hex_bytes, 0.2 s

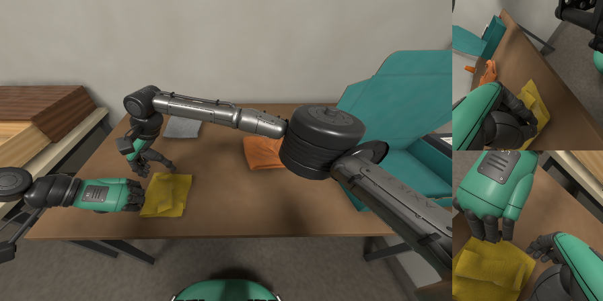R -208 370 278, 30 95 0, -95 30 0, 84, tips 15 -2 125, 21 96 125, 4 96 126, -13 96 122, -28 97 106. L -252 409 183, 8 95 31, -100 7 2, 0, tips 15 -41 124, 21 -51 126, 4 -50 125, -13 -51 122, -28 -53 109. Base. Head 0 35. Camera 451, 0 71 70, 100 0 0

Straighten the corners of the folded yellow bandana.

7F881A8508008008002168008008008008008008008008008008008008008008007FE7F1829800800800FFF800800800800800800800800800800800800800800800800800800800800
